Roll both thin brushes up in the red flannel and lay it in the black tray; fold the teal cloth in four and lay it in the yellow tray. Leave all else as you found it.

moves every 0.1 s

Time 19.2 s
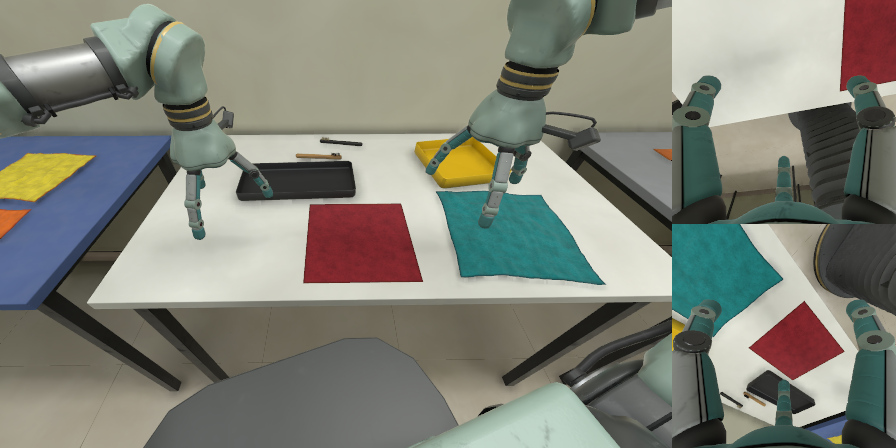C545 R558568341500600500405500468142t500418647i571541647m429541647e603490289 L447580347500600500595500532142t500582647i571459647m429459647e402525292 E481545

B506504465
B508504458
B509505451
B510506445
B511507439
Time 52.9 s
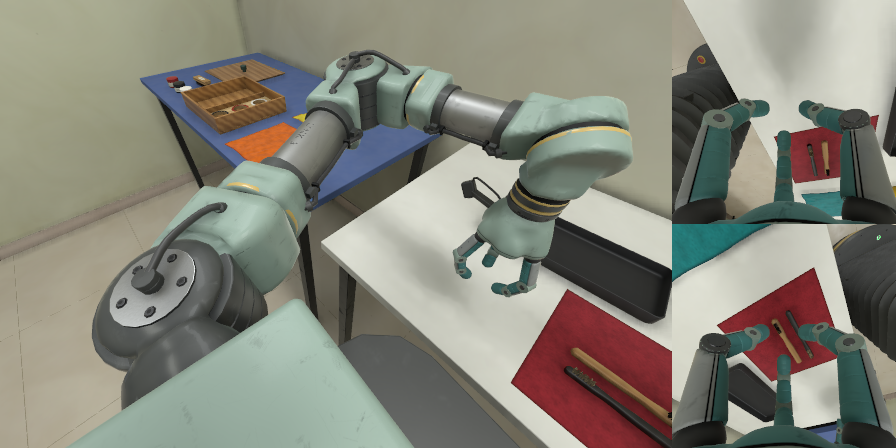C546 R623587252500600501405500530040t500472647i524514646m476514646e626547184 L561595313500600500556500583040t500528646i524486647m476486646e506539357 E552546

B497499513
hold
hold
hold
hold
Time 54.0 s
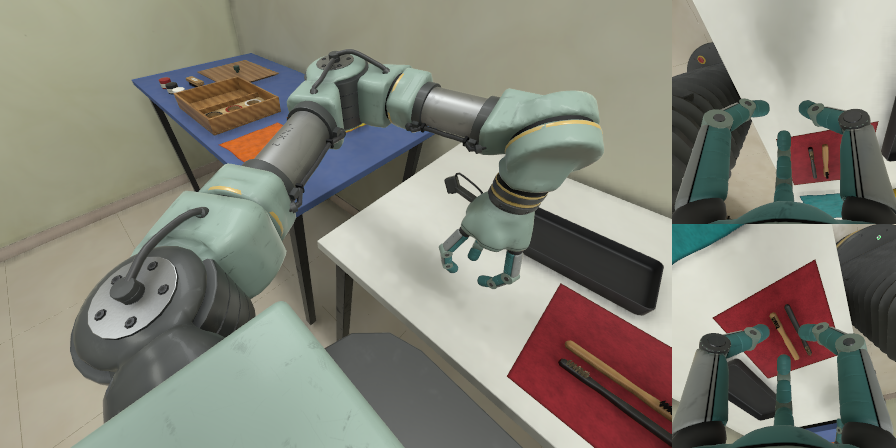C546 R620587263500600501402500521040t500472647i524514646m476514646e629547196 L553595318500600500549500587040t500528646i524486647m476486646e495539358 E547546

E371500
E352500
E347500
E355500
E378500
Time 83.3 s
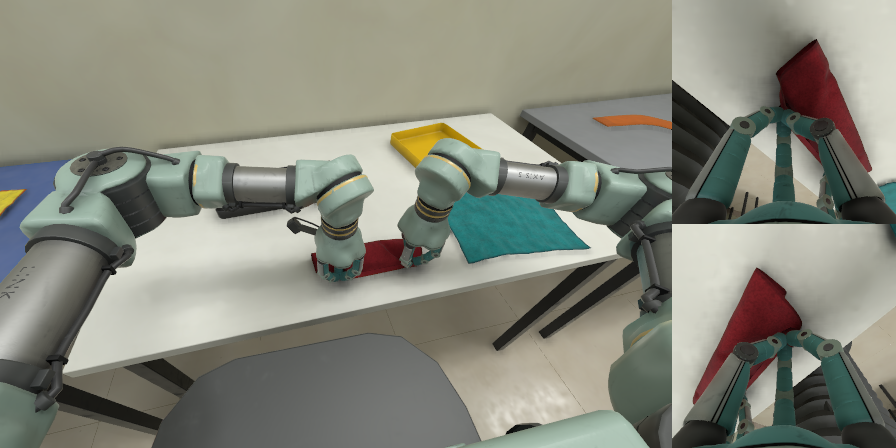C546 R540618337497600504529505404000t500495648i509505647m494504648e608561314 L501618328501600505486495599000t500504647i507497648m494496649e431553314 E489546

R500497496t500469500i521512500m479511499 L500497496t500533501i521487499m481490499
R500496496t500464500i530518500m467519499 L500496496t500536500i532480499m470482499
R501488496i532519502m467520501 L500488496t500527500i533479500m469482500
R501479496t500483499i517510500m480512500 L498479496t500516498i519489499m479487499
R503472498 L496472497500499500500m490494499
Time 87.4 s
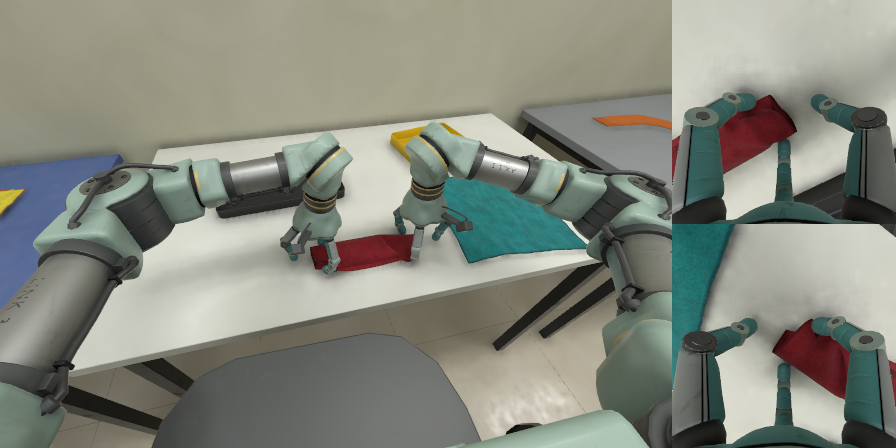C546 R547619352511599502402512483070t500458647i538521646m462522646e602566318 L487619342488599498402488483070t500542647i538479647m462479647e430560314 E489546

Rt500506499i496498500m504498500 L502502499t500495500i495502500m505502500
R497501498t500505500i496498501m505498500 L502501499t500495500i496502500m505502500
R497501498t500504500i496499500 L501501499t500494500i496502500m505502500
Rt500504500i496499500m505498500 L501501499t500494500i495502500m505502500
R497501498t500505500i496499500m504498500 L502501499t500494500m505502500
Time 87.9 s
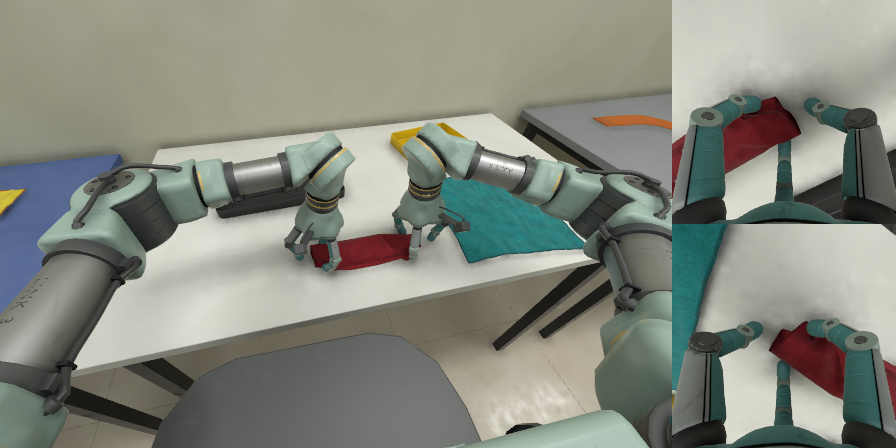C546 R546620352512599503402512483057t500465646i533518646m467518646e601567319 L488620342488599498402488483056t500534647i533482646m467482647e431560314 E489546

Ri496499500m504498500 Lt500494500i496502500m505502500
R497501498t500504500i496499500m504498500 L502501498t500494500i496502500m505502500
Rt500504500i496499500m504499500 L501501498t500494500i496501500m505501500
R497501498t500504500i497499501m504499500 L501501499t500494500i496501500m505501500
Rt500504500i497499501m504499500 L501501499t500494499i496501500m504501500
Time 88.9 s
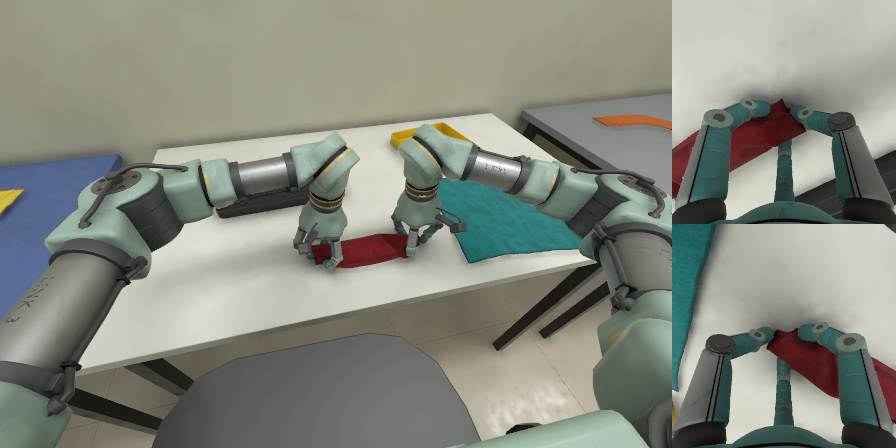C546 R544620352512599503402512483034t500478647i524513646m476513646e600567319 L490620342488599498402488483029t500516647i523488646m478489646e433561314 E489546

R497500498t500505500i497499501m503499501 L501501498t500495500m504501500
Rt500506499i496499500m504498500 L501501499t500495500i496501500m504501500
R497501498t500506499i496499500m505498500 L501501499t500495500i497501501m504501501
Rt500505500i496499500 L501501499t500495500i497501501m504501501
R497501498t500504500i497499500m504498500 L501501499t500495500i497501501m504501501
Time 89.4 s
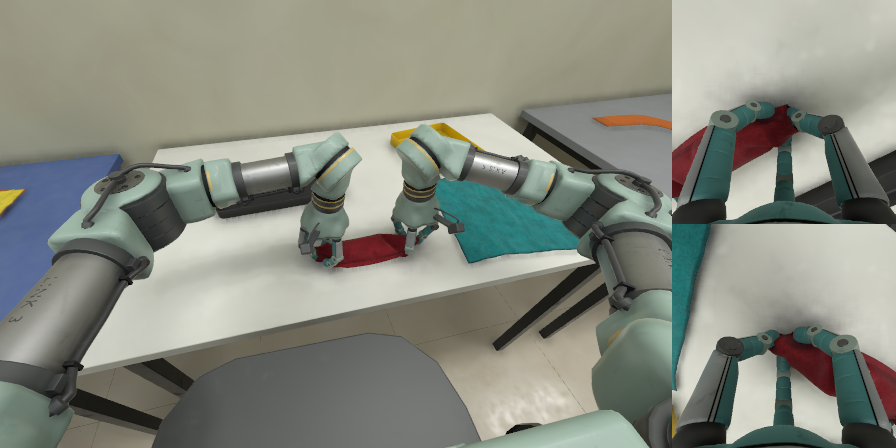C546 R543620352512599503402512483021t500486646i518510646m481510646e599567320 L491620342488599498402488483016t500508647i519490646m483492646e434561314 E489546

Rt500504500i497499500m504498500 L501501499t500495500i496501500m505501500
R497501498t500505500i497499501m504499500 L501501499t500495500i496501500m505502500
Ri497499501m504499500 L501501499t500495500i496501500m505502500
Rt500505500i497499501m504499501 Lt500495500i496501501
Rt500505500i497499501 Li496501500m504502500
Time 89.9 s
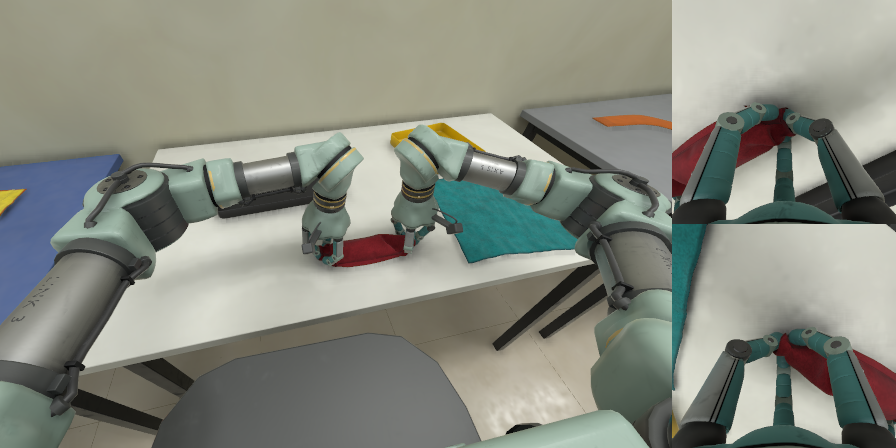C546 R543620351512599503402512483008t500493647i513507646m487507646e599567320 L491620342488599498402488483005t500503648i514493647m488494647e435561314 E489546

R500499498t500505500i497499501m504498501 L500500498t500498499i496502500m501499500
R500494498t500505500i496498500m504498500 L499495498i495502500
R501488498t500505500i496498500m505498500e499490502 L499489498i495502500
R501482499i495497499m506497499e499483503 L498482498i495503500
R500480499i494496499m507496499e500480503 L498480498i493504499
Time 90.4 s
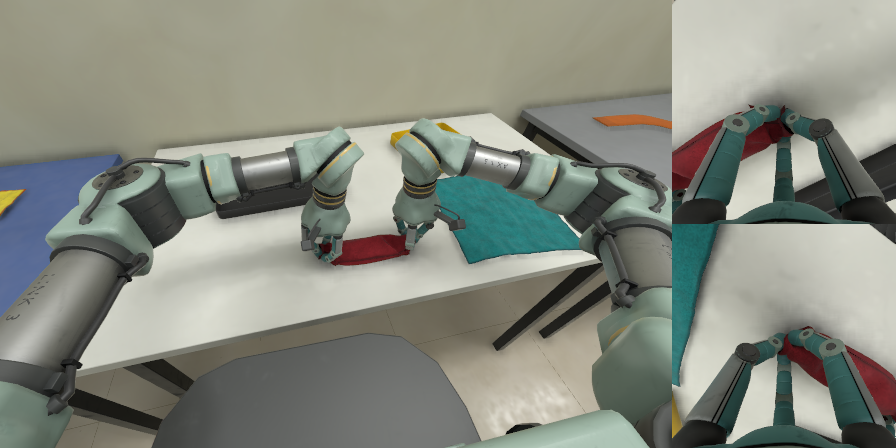C547 R543617351512599502402512483004t500496649i511507648m489507649e599565320 L491617342488599498402487483005t500504648i512493648m488493647e434559314 E489546

R500485498t500503498m503498498e500486502 L498485498t500492496i491505495m507504496
Rt500512493i487492492m514492491e499496501 Lt500483490i480511486m518511488
Rt500521487i476486483m525486482 Lt500475483i471517476m527516479
Rt500528481i469481474m532481474 Lt500474482i469519474m528518477
R499499499 Li470519475m528518478
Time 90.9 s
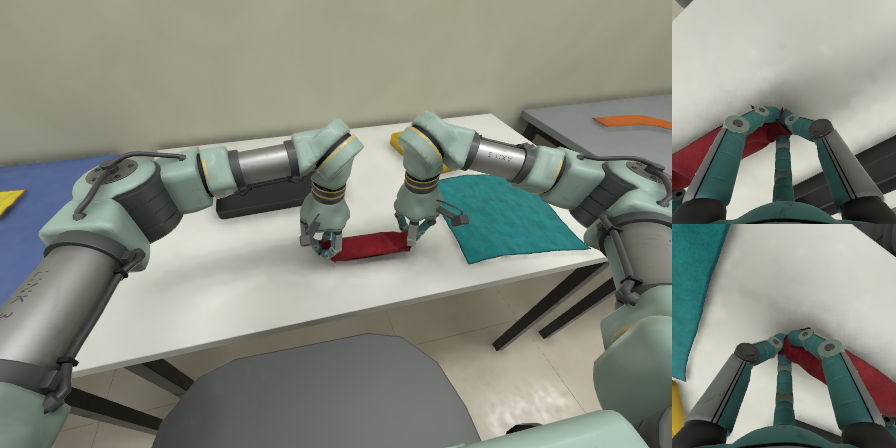C547 R543615351512599502402512483002t500497648i510507648m490507648e599562320 L491615342488599498402487483002t500502647i510492648m491493646e434557314 E489546

hold
hold
hold
R499498499
Ri470481475
hold
R499498499
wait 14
R495487503 L495487503
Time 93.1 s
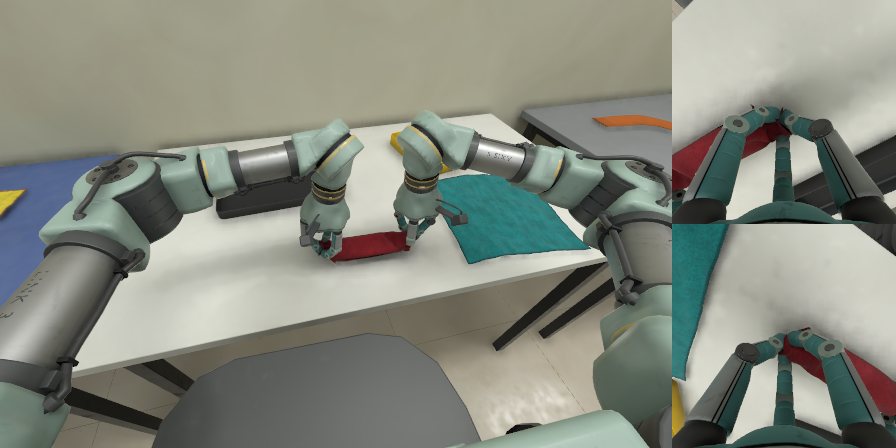C547 R543614351512599502402512483002t500497648i510508648m490507648e599562320 L491615342488599498402487483001t500502647i510492648m491493646e434557314 E489546

R489475508 L490476508
R482464516 L483464515
R477463521 L477463520501499500500
R469471530504499500500 L469470528504499500500
R463481537507498501500 L463481534507498501500
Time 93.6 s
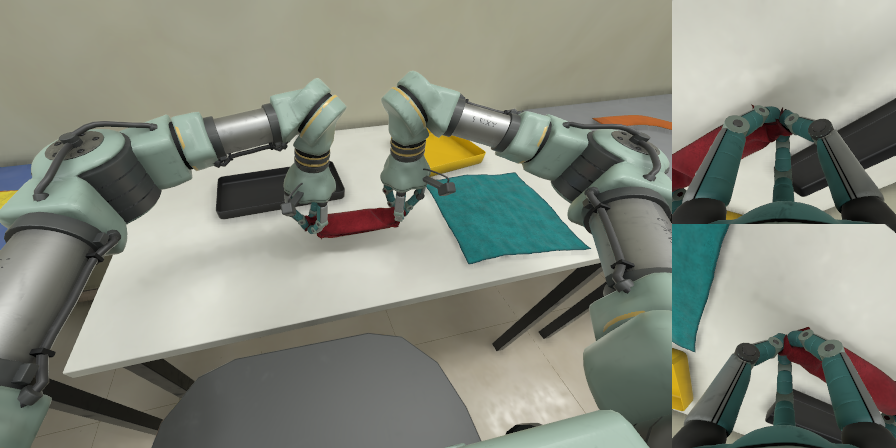C546 R534602360512599504402512483002t500497648i510508648m490507648e591554326 L482602350488599500402488482001t500502647i510492648m491493646e431547314 E489546

R457492543510498502500 L457492539510498502500
R455498546511498502500 L455497542511498503500
R454501546511498502500t500526482e453499515 L454500543511498503500
R454501546511498502500e451499513 L455501543511498503500
R454501546511498503500e450497511 L455501543511498502500
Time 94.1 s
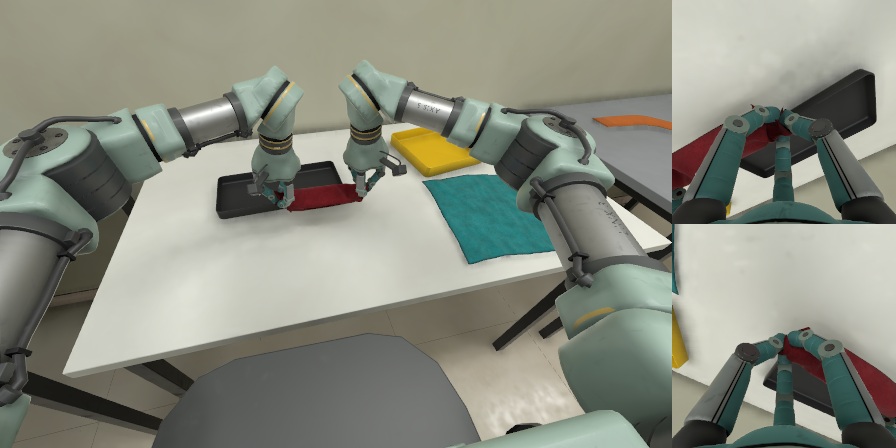C547 R515601380509598519403512481002t500497648i510508648m490507648e572552332 L464601369484598514404487477001t500502647i510492648m491493646e423545312 E489546

R454501547511498503500 L455502542511498502500
R454501547512498503500 L454501543511498502500
R454501546511498502500e440503504 L455502542511498503500
R455503545511498502500e437501500 L456502542511498503500
R458504543511498502500e436502496 L459505539510498503500
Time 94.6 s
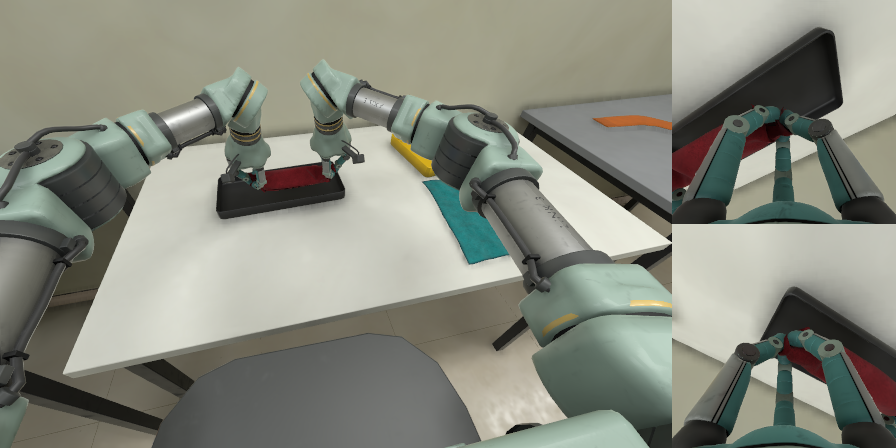C547 R496603401505594533403512480002t500497648i510508648m490507648e549552334 L445603389480594528405488472001t500502647i510492648m491493646e420548311 E489546

R465510535510498503500e444509494 L466511532509499502500
R474517526509499502500 L474518523508500502500t500475483
R482524516508499502500 L482523514507500502500
R488527509507500502500 L487526508507500502500
R493526500505500502500 L493525501e496517498
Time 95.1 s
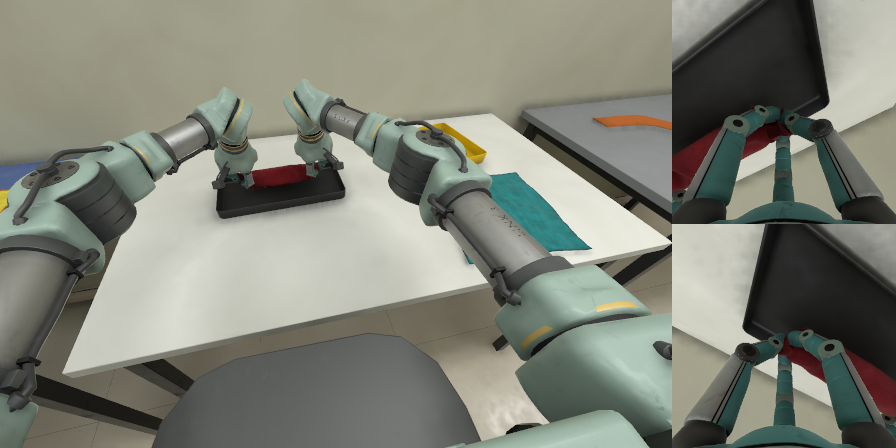C547 R486611411502590544403511480002t500497648i510508648m490507648e532556332 L435612398477590538405489470001t500502647i510492648m491493646e420555311 E489546

R498522493e504513500 L498522494m527517479
R502517488 L501517488
R504513486501500500500 L504513485501500500500
R504508489 L503508488
hold
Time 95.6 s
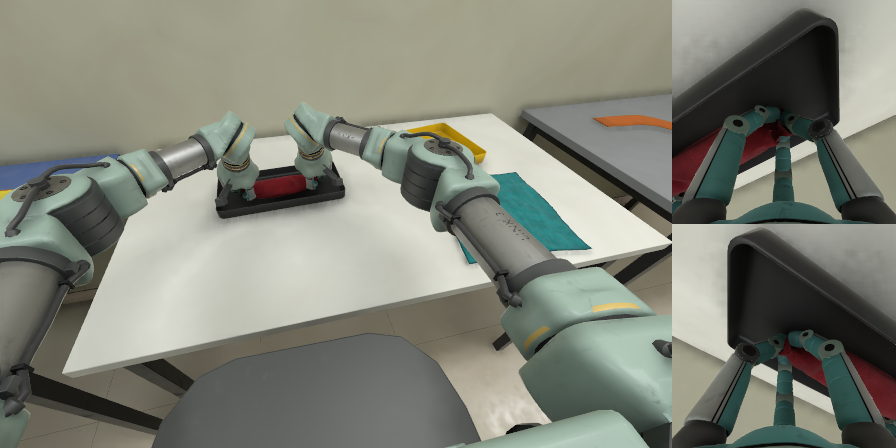C547 R486618408501589546403511481002t500497648i510508648m490507648e537560333 L435618395477589540405489470001t500502647i510492648m491493646e415559309 E489546

hold
Lt500480487i476516482m521514485
R500499498 Li475516481m522514484
Lt500477484i472518478m525516481
Rt500523484i473482479m528482478 Lt500475483i470519475m527517479
Rt500517490i480486487m521486486
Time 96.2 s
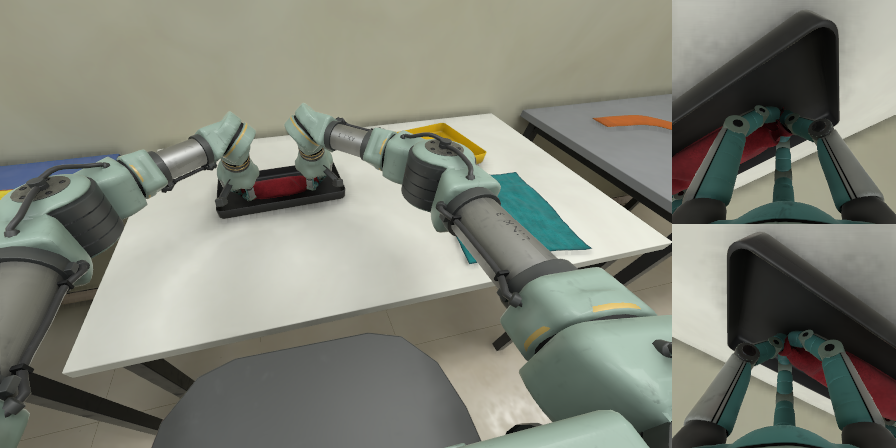C547 R486618408501589545403511481002t500497648i510508648m490507648e538561333 L435618394477589540405489470001t500502647i510492648m491493646e414559309 E489546

Rt500514492i484489490m517489489
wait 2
R502499499i484489490
R503498499t500508494i489492492m512492492 L499499498t500484488i477515482m520513485
Rt500491498i502499497m499499497 L498499498t500505497i494505493m503504495
R503497499t500480500i512505499m488506499 L497498498t500525501i511496498m488495500
R503497499t500477500i515508500m485508500 L497497498t500520500i514492500m485491502
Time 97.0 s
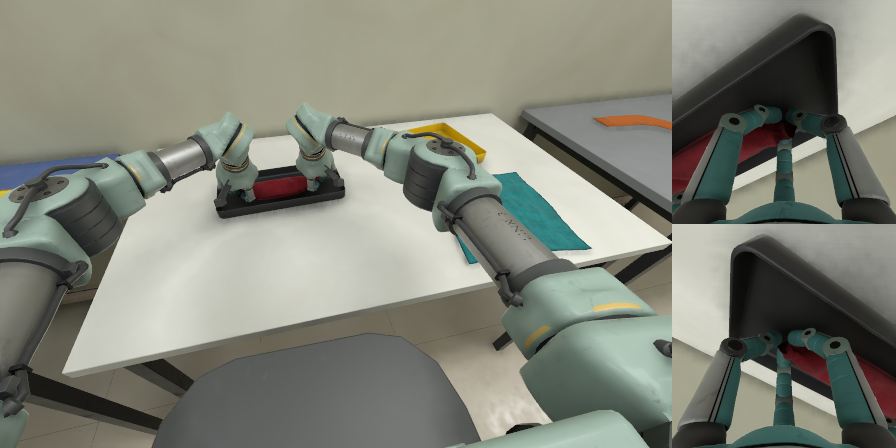C547 R487618408501589545403511481018t500484647i515509646m485509646e538561333 L434618394477589539405489470015t500516647i513493645m486493644e414559309 E489546

R504496499t500483500 L498496498t500520500i516491502m485490503
Ri509505501m493504500 L498497498t500508500m492495502
R503497499t500498500i507504502 L498497497t500504500i508495501m498498500
R504489498i506503501 L498490496i507496502
R505479496i506503502 L499481494i507496502
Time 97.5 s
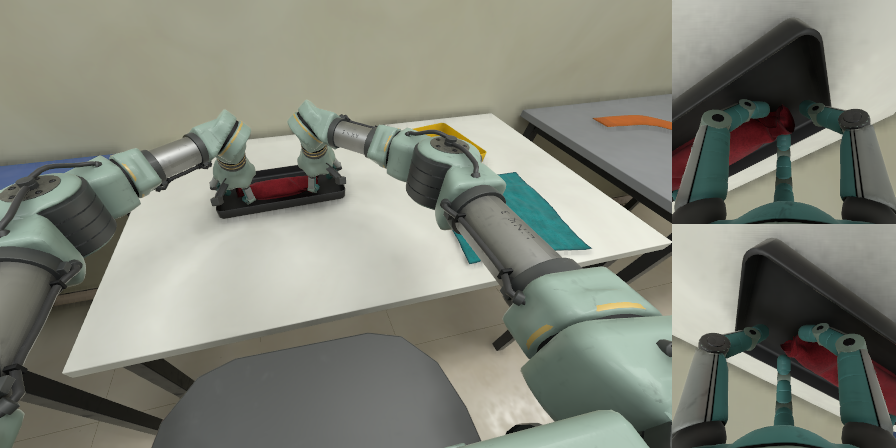C547 R488616408501589545403511481041t500472647i525515646m475514647e540560333 L433617393477589539405489470041t500528647i525485646m476486646e413559308 E489546

R506470494 L499472493i506498502
R506466492i499499500 L500467491500500500500i500501500
R507466490m501500500 L499467489i497502500
R510467487499500500500i497498499 L498468487
R516471479496499500500 L497471481497501499500
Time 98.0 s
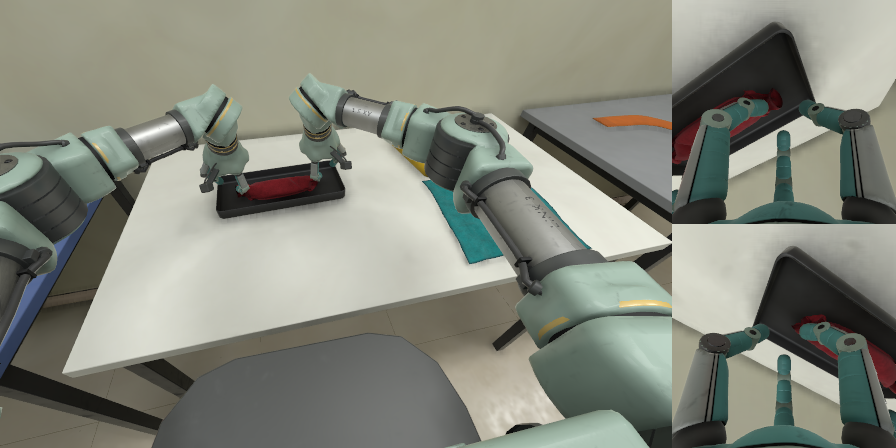C547 R491603404501589545403511480040t500472647i525514647m476514646e546552334 L433604390477589539405489470041t500528647i525486647m476486646e409551307 E489546

R524474470493498500500 L494474472495503498500
R532479459490497500500 L493478458492505496500
R539483452488497499500 L490481447489506495500
R542485448487496499500 L489484440488507495500
R542486447486496499500 L489484439487508495500
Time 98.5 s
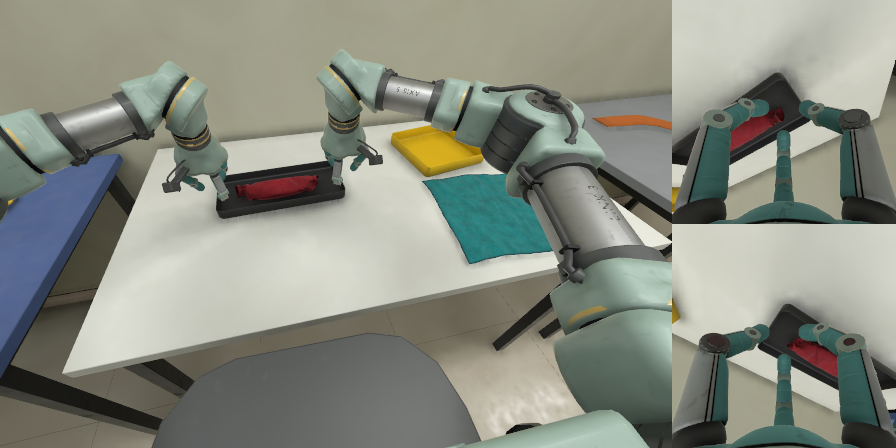C547 R505595386500595532404509475040t500472647i524514646m476514646e564544333 L429596371485595529403491479041t500528647i525486647m476486646e395543300 E489546

R542486447486496499500 L489485438487508495500
R542486447486497499500 L489485438487508495500
R542486447486496499500 L488486438487507495500
R542486447486496499500 L488486438487507495500
R541487448487496499500 L489486440487507494500
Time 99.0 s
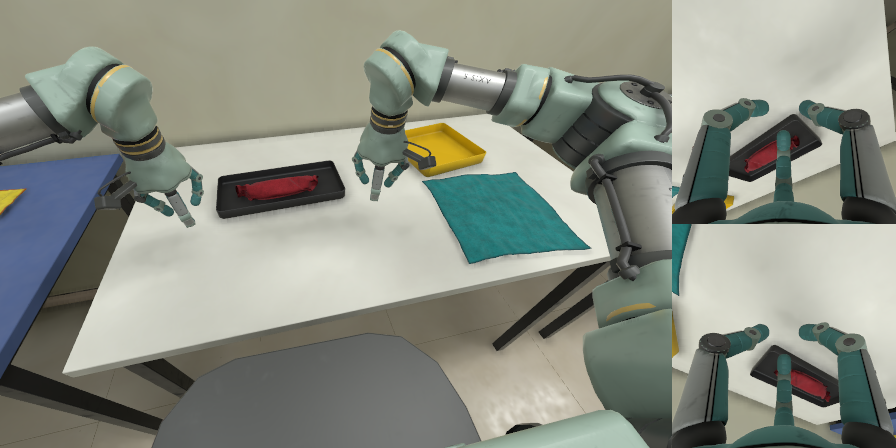C546 R523590363500599513405504468040t500472647i524514646m476514646e585539327 L424590344494599512400495491041t500528647i525486647m476486646e380539287 E489546

R539488451487497499500 L490487444487507495500
R532490460489498500500 L492489454490506496500
R524492470492498500500 L494492466492504497500
R513495483495499500500 L497495481
hold
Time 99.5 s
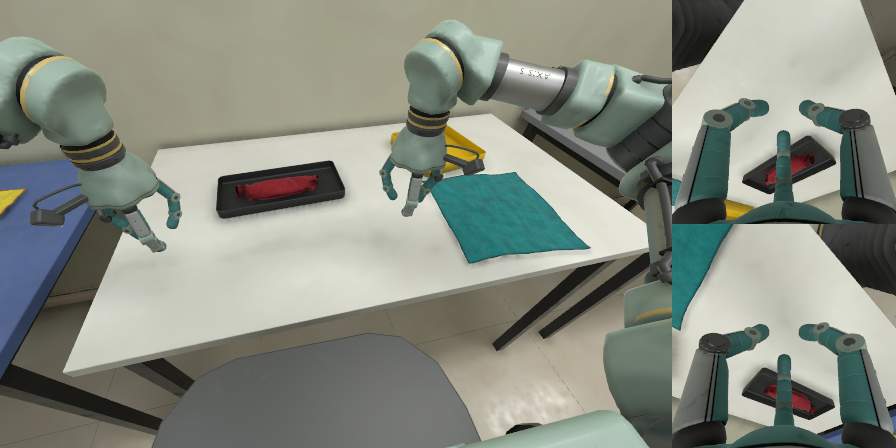C546 R534586349500600501406500465040t500472647i524514646m476514646e597538321 L421586328500600501400500498041t500528647i525486647m476486646e373537278 E489546

R501498498
hold
L500499499
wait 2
R501499499
L501499499
R502500499
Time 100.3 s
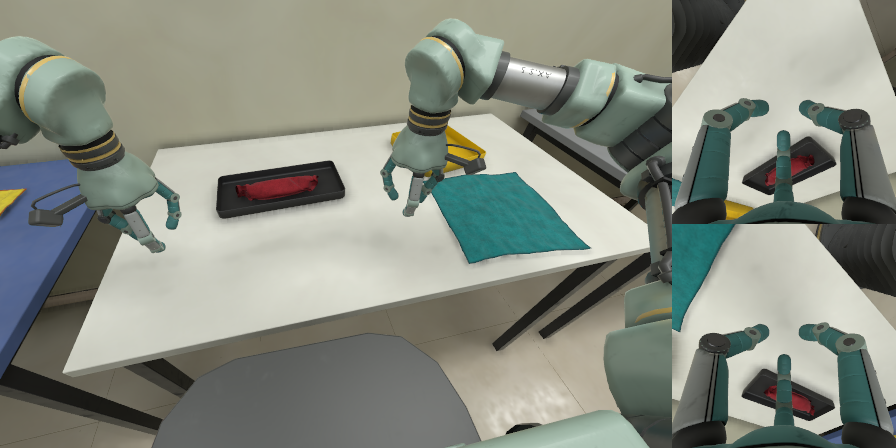C546 R534586349500600500406500465040t500472647i524514646m476514646e598537321 L421587328500600500400500498041t500528647i525486647m476486646e373537278 E489546

L501498498500501500500
R501499499
hold
L500499499
B500498500
B501493500
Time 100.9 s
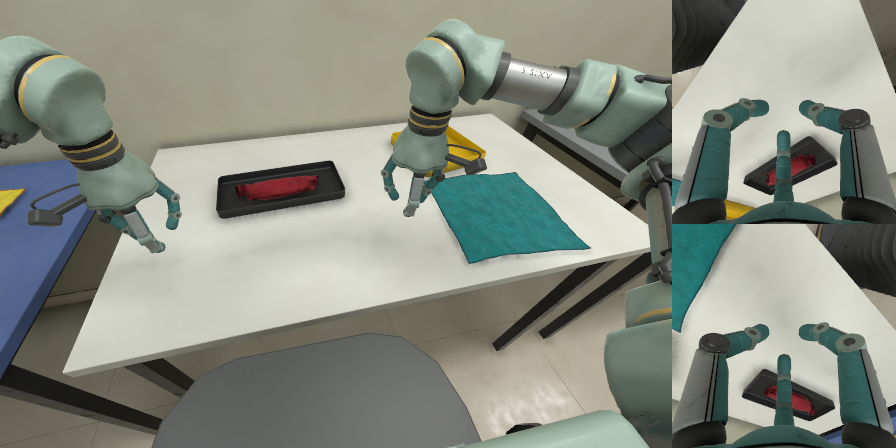C546 R534586349500600500406500465040t500472647i524514646m476514646e598537321 L422586328500600500400500499041t500528647i525486647m476486646e373536278 E489546

B503484501
B505475501
B507465501
B508457500
B510450501
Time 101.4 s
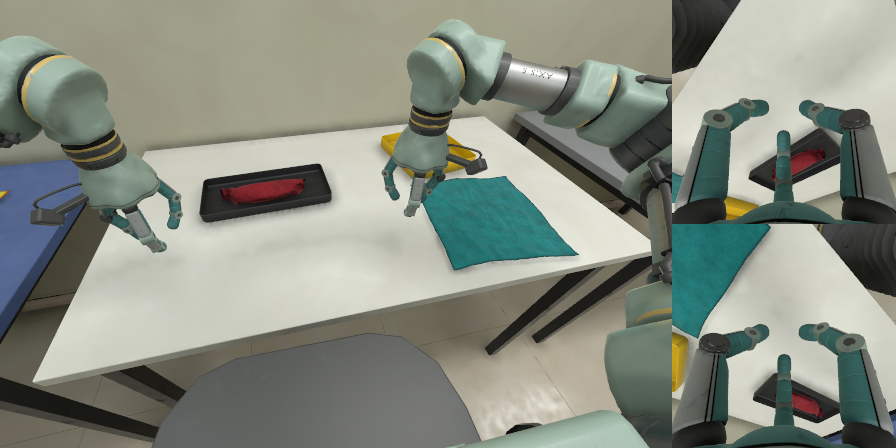C546 R535586350500600500406500465040t500472647i524514646m476514646e599537321 L422587328500600500400500499041t500528647i525486647m476486646e374536279 E489546

B511444501
B512438502
R500499499 B513433502
B514429502
B514426501
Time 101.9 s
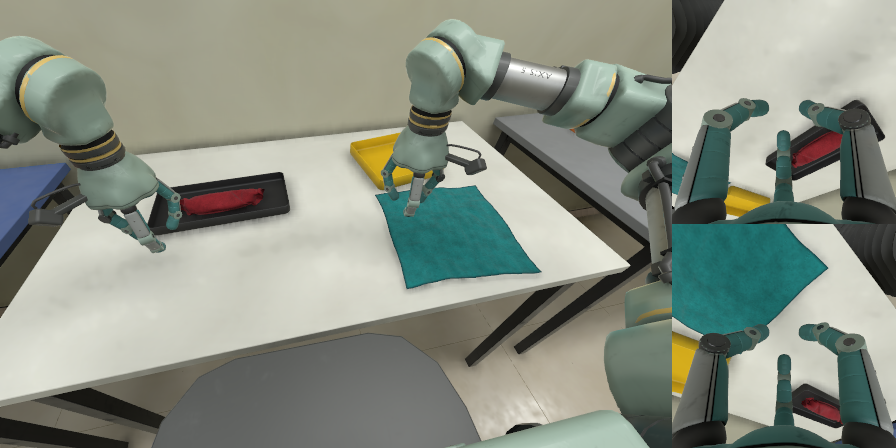C546 R535586349500600500406500465040t500472647i524514646m476514646e598537321 L422587328500600500400500499041t500528647i525486647m476486646e373537278 E489546

B514424502
B515423502
B515424502
B514425501
B514428502
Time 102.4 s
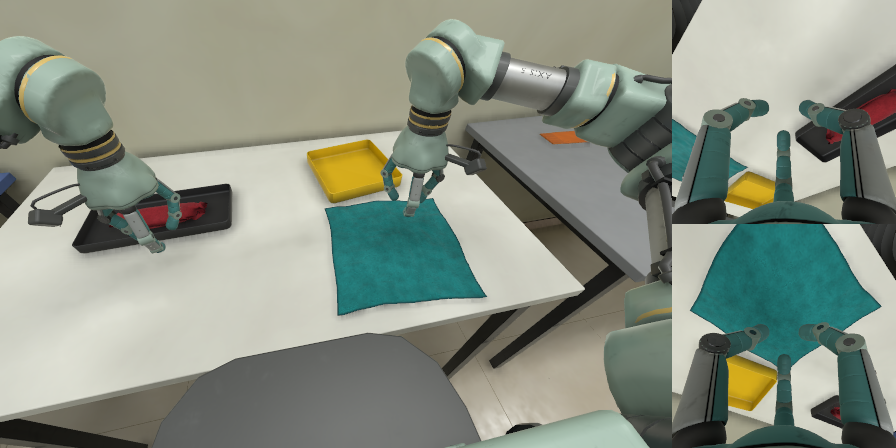C547 R534587349500600500406500465040t500472647i524514646m476514646e598537321 L421586328500600500400500499041t500528647i525486647m476486646e372536278 E489546

B513432502
B512437502
B511442501
B510449501
B509456501
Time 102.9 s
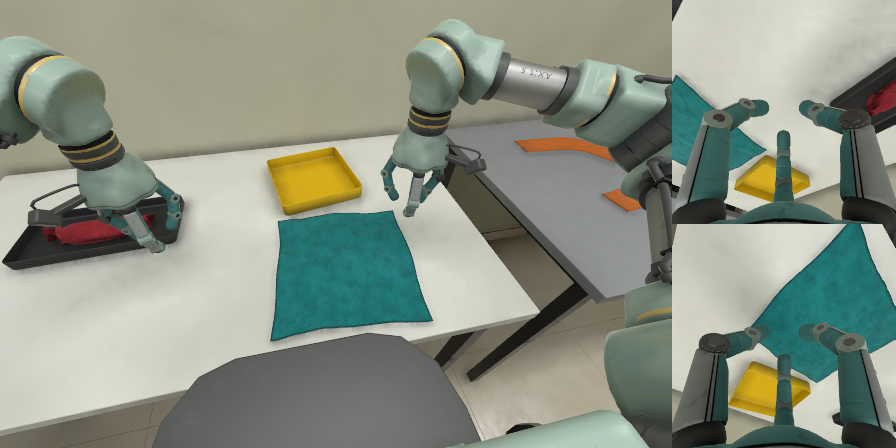C547 R534587349500600500406500465040t500472647i524514646m476514646e597537321 L421586328500600500400500499041t500528647i525486647m476486646e372536278 E489546

B507464501
B505472501
B503482500
B502491500
hold
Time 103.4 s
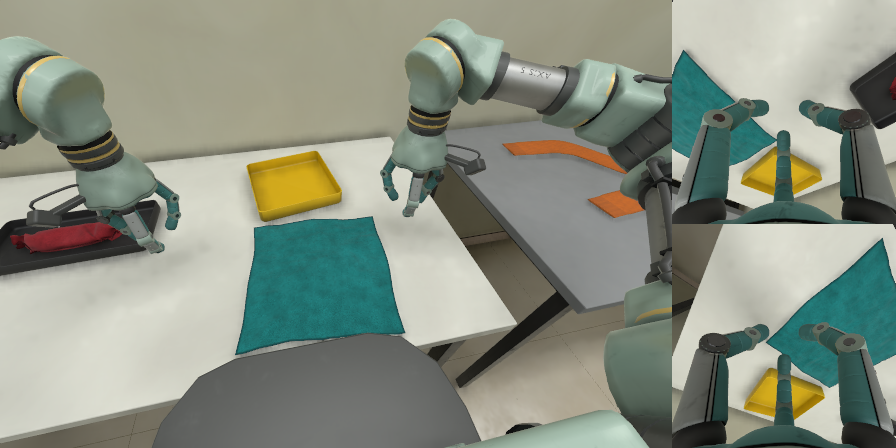C547 R534587349500600500406500465040t500472647i524514646m476514646e597537321 L421586328500600500400500499041t500528647i525486647m476486646e371536277 E489546

hold
hold
hold
hold
R500506495501503498500t500494500i505503500m495503500 L512505500500499502500t500506500i505497500m494497500
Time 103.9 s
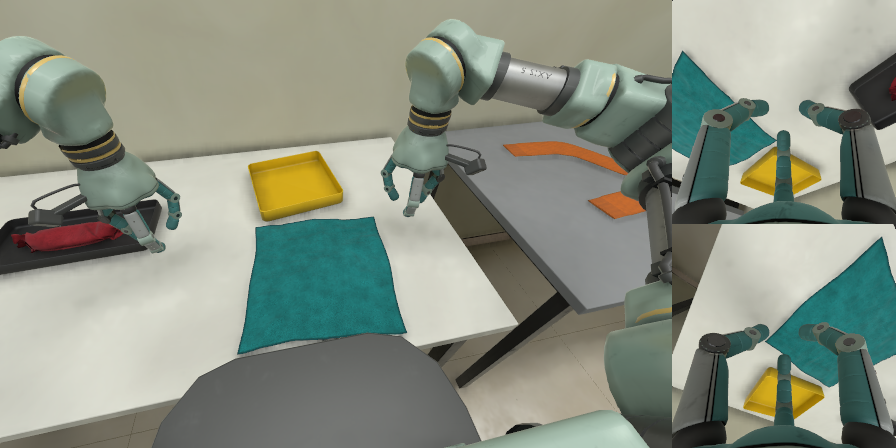C546 R534586349500600500406500465040t500472647i524514646m476514646e598537321 L422586328500600500400500499041t500528647i525486647m476486646e373536278 E489546

R497513491501506496500t500493500i506503500m494503500 L524514500500499505500t500507500i506497500
R493525484502511492500 L542525500500498508500
R492532481502514490500 L554532501500498510500t500502500
R491537478502516489500i501501500 L561535502500497511500
R492536479502516489500 L561535502500497511500
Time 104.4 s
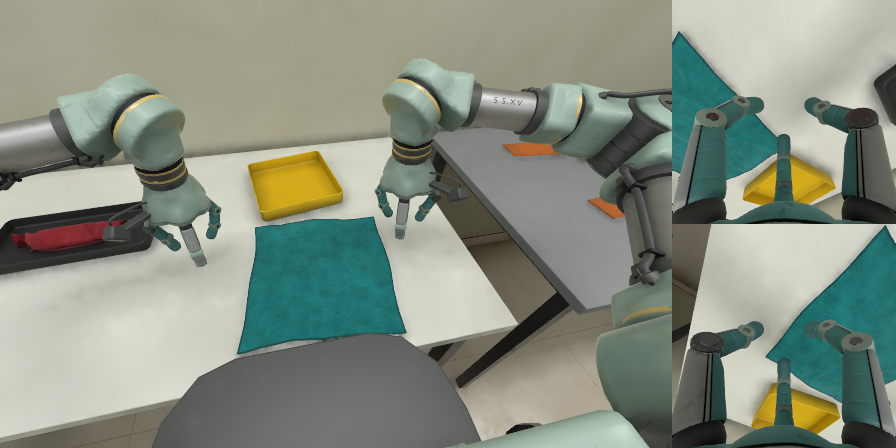C546 R532597344511599502403511480053t500465647i530517646m470517647e593542324 L438597329489599499401489496054t500535647i530483647m470483646e385540292 E489546

R493530482502513491500 L551529501500498509500
R494522486502510493500 L538522500500498507500
R496511491 L521512499500499504500
hold
hold
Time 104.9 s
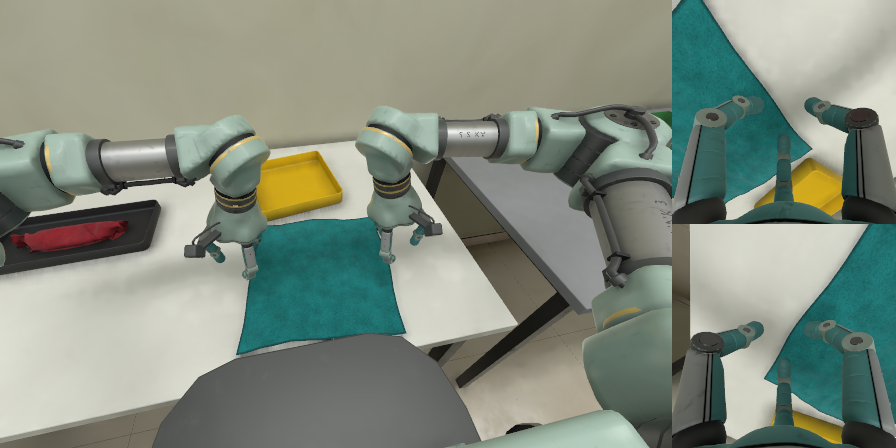C547 R530606338521598501402521494053t500465647i530517646m470517647e587546327 L453606329479598499402479494054t500535647i530483647m470483646e400544303 E489546

L500499499
hold
L500499499
hold
R500501499 L500501498
R499512498 L500512496
R498524498500501500500 L500524494500499500500
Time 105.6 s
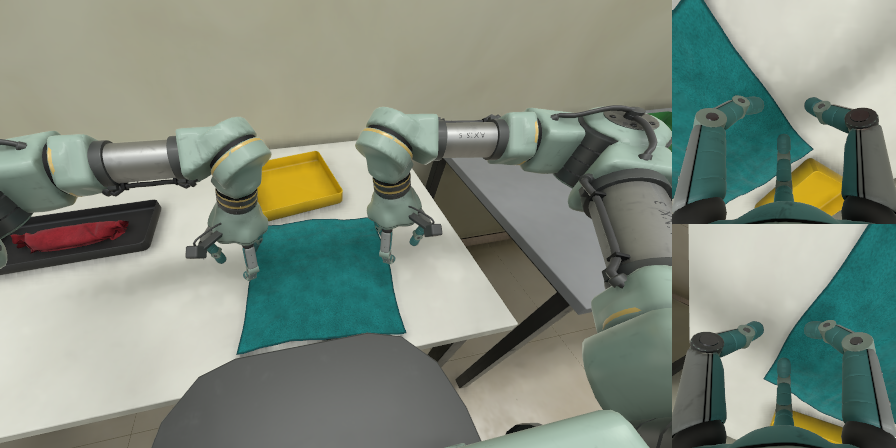C546 R530607338520598501402520494053t500465647i530517646m470517647e587547327 L453607329479598499402479494054t500535647i530483647m470483646e400545303 E489546

R497529498 L500530494
R498527499 L500527495
R498521499 L500521497
R499517498 L500517497
R499510498 L500511498
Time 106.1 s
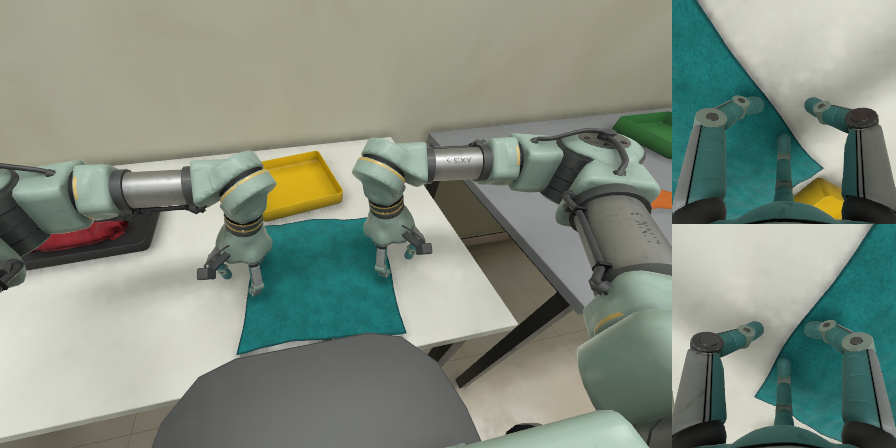C546 R529618338521598501402521494053t500465647i530517646m470517647e586555328 L453618327479598498402479493054t500535647i530483647m470483646e400553303 E489546

R500505499
hold
Li500499500
Rm499501501
Rt500505500i497499501m503499501 Lt500496500i496501500m503501500
R499501499t500506500i496498501m504498501 L501500499t500495500m504502500
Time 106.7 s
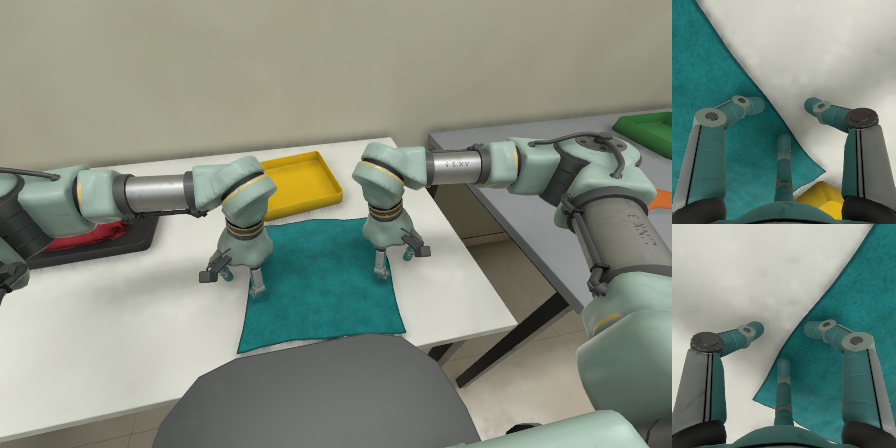C546 R529619339520598501402520494051t500466647i530517646m471516646e586556328 L453619327479598499402479493052t500534647i529484646m470483646e400554304 E489546

R498501499m504498500 L503501500t500495500i496501500
R497501499t500506500i495498500m505498500 Lt500495500i497502501m503502501
R497501499t500506500i495498500m505498500 L503501500t500495500i497502501m503502501
Rt500506500i495498500 L502500499t500495500i497501501m504501501
R498501498t500506500i496499500m504498500 L502501499t500495500i496501500m504501500
